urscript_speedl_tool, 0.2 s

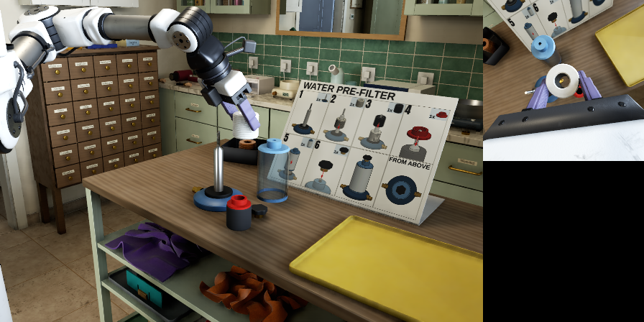R 10 210 888, 46 83 31, 56 0 -83, 54. Camera 1314, 0 32 95, 100 -1 0

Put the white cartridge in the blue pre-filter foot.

speedl(in_tool([-0.002, -0.152, -0.020, 0.32, 0.00, -0.47]), a=5)
rq_move(152)
